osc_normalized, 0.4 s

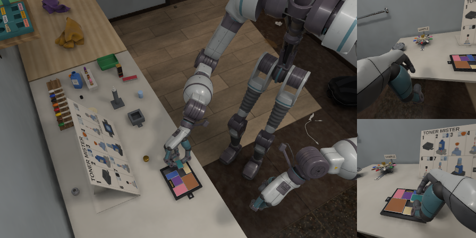R 677 -102 46, 39 48 -79, 87 -47 14, 10, tips 24 36 133, 27 78 135, 9 56 79. L 629 239 126, 4 -33 -94, -100 -4 -2, 26, tips 24 -26 133, 25 -90 135, 9 -54 93. Base. Camera 1131 240 1166, -47 -36 -81, -62 78 1

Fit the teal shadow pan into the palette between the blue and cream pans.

[0.057, 0.102, -0.093, -0.009, -0.007, 0.044, 1.00, 0.000, 0.000, 0.000, 0.000, 0.000, 0.000, 0.000, 0.000, 0.000, 0.000, 0.000, 0.000, 0.000, 0.000, 0.000, 0.56, 0.000, 0.000, 0.000, 0.000, 0.000, 0.000, 0.000, 0.000, 0.000, 0.000, 0.000, 0.000]
